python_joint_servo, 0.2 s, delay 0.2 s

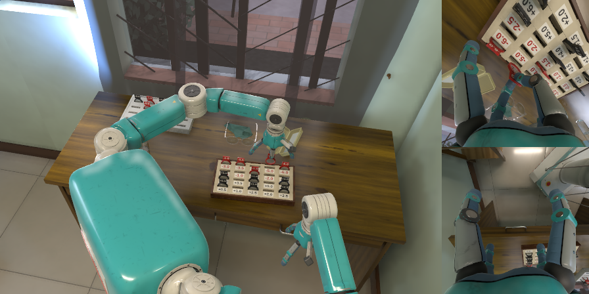R joints 75 71 -42 119 103 -108 -23, 397 -278 181, 0 0 -100, 0 100 0, 126, tips 0 -73 123, 72 0 123, 0 72 123, -72 0 123. L joints 95 31 -73 63 -87 92 -78, 578 106 102, 0 0 -100, -63 -78 0, 0, tips 0 6 123, 75 0 122, 0 -6 123, -76 0 122. Torso joints 303. Base. Camera -80 -592 1197, 35 56 -75, 85 -53 0
right.servo_j([1.303, 1.237, -0.727, 2.082, 1.791, -1.878, -0.403])
right.gripper.move(0.126)
right.move_thumb(0.000, -0.073, 0.123)
right.move_index(0.072, 0.000, 0.123)
right.move_middle(0.000, 0.072, 0.123)
right.move_ring(-0.072, 0.000, 0.123)
left.servo_j([1.661, 0.541, -1.279, 1.092, -1.521, 1.600, -1.361])
left.gripper.move(0.000)
left.move_thumb(0.000, 0.006, 0.123)
left.move_index(0.075, 0.000, 0.122)
left.move_middle(0.000, -0.006, 0.123)
left.move_ring(-0.076, 0.000, 0.122)
torso.move(0.303)
base.move(0.000, 0.000, 0.000)

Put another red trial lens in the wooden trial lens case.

left.servo_j([1.651, 0.541, -1.282, 1.095, -1.528, 1.589, -1.362])
left.move_thumb(0.000, 0.000, 0.119)
left.move_index(0.076, 0.000, 0.122)
left.move_middle(0.000, 0.005, 0.117)
